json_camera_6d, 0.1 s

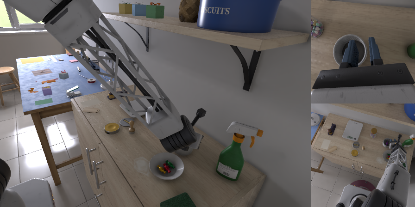R 147 139 723, 43 24 87, 81 31 -49, 25. Camera 544, 4 -88 -48
{"arm": {"position": [0.147, 0.139, 0.723], "rotation": [0.388, -0.919, 0.065, 0.813, 0.308, -0.494], "gripper": 0.025}}

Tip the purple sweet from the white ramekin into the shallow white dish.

{"arm": {"position": [0.150, 0.148, 0.736], "rotation": [0.388, -0.919, 0.065, 0.813, 0.308, -0.494], "gripper": 0.025}}
